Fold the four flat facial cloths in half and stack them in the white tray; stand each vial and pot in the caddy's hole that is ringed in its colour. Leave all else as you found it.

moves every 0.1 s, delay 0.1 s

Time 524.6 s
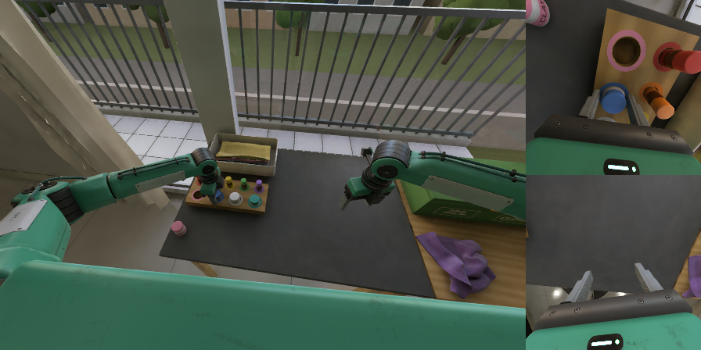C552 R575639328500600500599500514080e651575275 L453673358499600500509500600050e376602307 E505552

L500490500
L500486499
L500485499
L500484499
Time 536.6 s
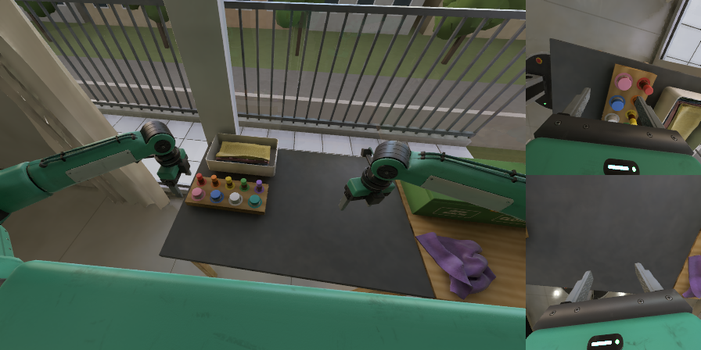C552 R575639327500600500599500514080e652575275 L430642351500600501508499600085e356582293 E505552

L491482477499500500510
L493485481
L494488486
L496492489500501500500
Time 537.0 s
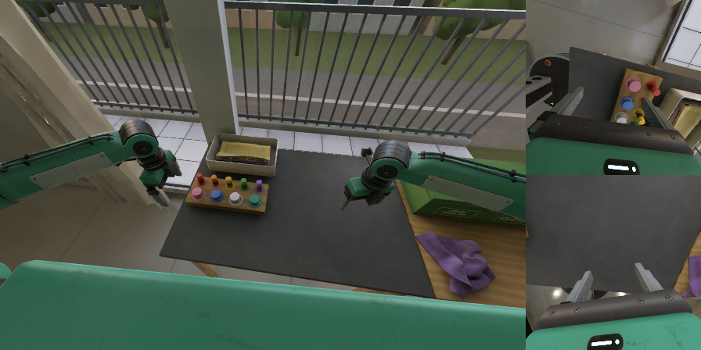C552 R575639328500600500599500514080e652575275 L426634341500600500508500600110e351576286 E505552

L497495492
L499497496
hold
hold
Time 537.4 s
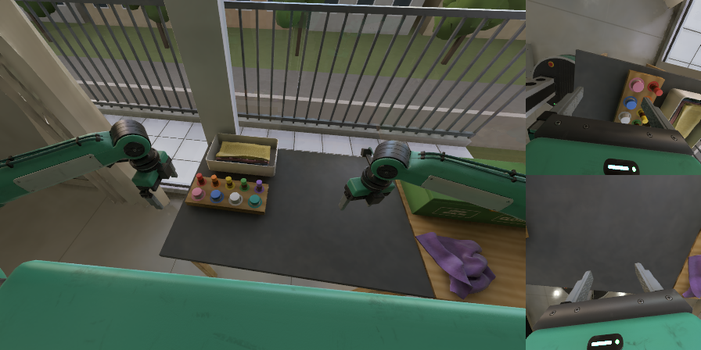C552 R575639328500600500599500514080e652575275 L424632338500600500509500600110e349574283 E505552

hold
hold
hold
hold
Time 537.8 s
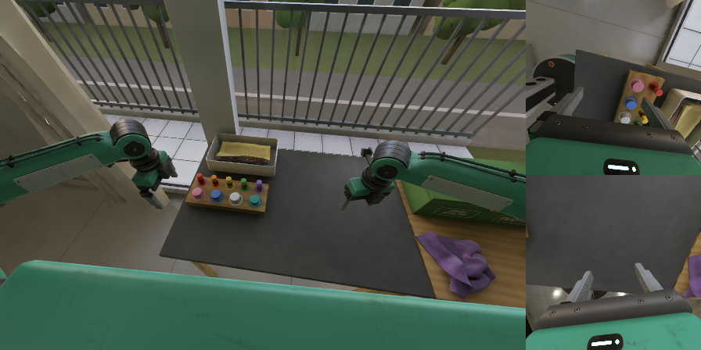C552 R575639328500600500599500514080e652575275 L424632338500600500509500600110e349574283 E505552

hold
hold
hold
hold
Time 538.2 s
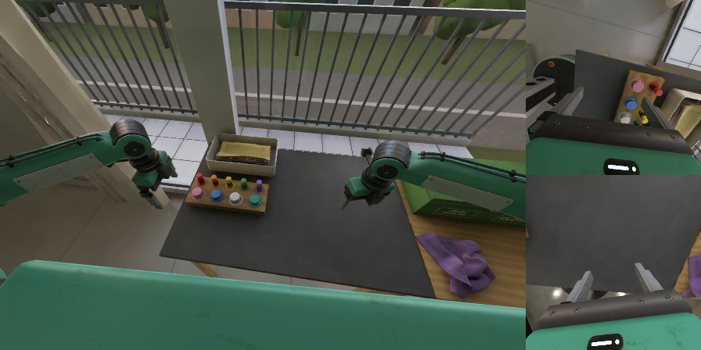C552 R575639328500600500599500514080e652575275 L424632338500600500509500600110e349574283 E505552

done
